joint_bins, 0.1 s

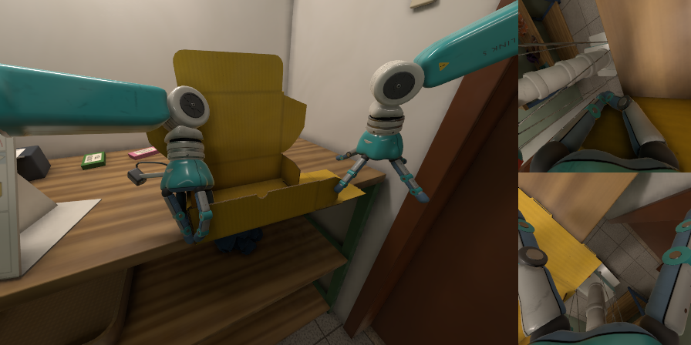R joints 80 72 -100 105 -97 66 45, 435 -382 891, 3 -16 -99, -99 -11 -1, 126, tips 0 -104 100, 104 0 101, 0 104 100, -103 0 102. L joints 73 11 -72 56 97 -100 -89, 398 29 872, -51 6 -86, 73 55 -40, 16, tips 0 6 125, 2 0 126, 0 -23 119, -17 0 125. Torso joints 481. Base. Head -16 28. Camera 162 -24 1103, 85 -24 -46, -27 -96 0

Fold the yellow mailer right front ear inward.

126 123 131 116 135 125 119 255 128 128 128 128 128 128 128 128 128 128 128 128 128 128 128 128 128 128 128 2 128 128 128 128 128 128 128 128 128 128 128 128 128 128 128 128 128 128
